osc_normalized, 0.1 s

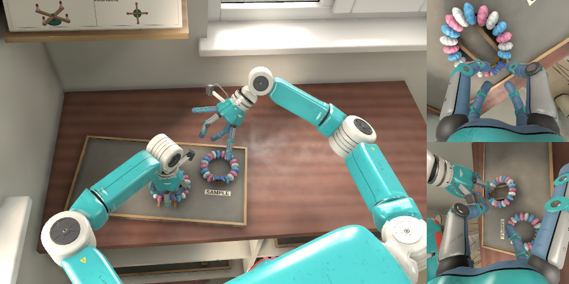R 551 -49 188, -7 73 -69, 7 -68 -73, 42, tips 0 -28 123, 96 0 109, 0 28 123, -94 0 111. L 486 106 78, 0 0 -100, -42 -91 0, 36, tips 0 25 123, 25 0 123, 0 -24 123, -25 0 123. Base. Camera -18 250 1080, 50 -28 -82, -43 -90 4

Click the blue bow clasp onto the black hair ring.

[0.000, 0.000, 0.000, 0.000, 0.000, 0.000, 0.36, 0.000, 0.000, 0.000, 0.000, 0.000, 0.000, 0.000, 0.000, 0.000, 0.000, 0.000, 0.000, 0.000, 0.000, 0.000, 0.000, 0.000, 0.000, 0.43, 0.000, 0.000, 0.000, 0.000, 0.000, 0.000, 0.000, 0.000, 0.000, 0.000, 0.000, 0.000, 0.000, 0.000, 0.000]
